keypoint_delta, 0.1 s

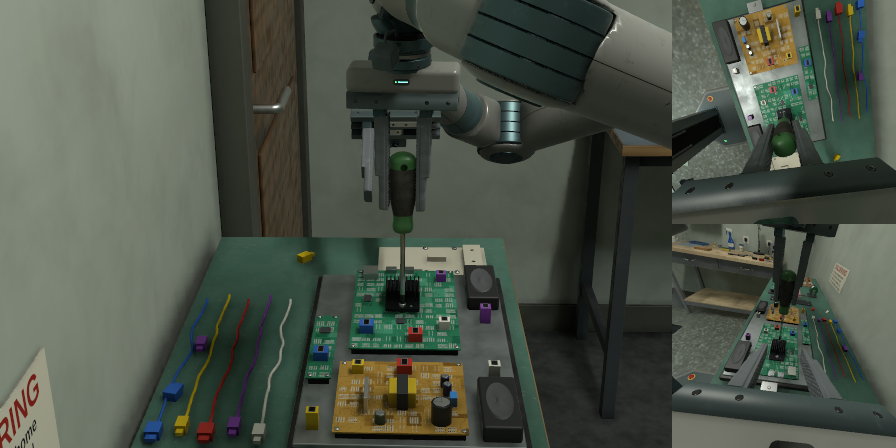R 69 484 1268, -6 47 -88, -100 0 6, 60. L 71 441 1127, 0 100 0, -99 0 16, 33. Base. Camera 629, -1 39 92, 100 2 0

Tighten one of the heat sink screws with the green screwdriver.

R500500500 L499502500523500523474499475 B500500500
